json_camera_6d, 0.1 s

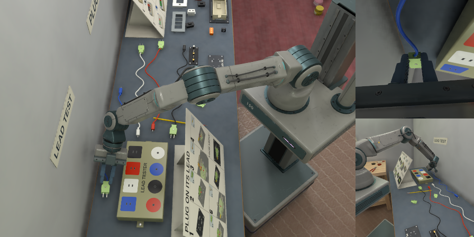R -255 218 1256, -21 94 26, 96 15 23, 20. Base. Camera 1238, -1 -54 -84
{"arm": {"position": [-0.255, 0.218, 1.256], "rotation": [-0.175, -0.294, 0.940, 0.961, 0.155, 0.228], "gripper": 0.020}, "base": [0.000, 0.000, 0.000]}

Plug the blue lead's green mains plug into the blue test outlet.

{"arm": {"position": [-0.255, 0.218, 1.255], "rotation": [-0.193, -0.294, 0.936, 0.956, 0.157, 0.246], "gripper": 0.001}, "base": [0.000, 0.000, 0.000]}
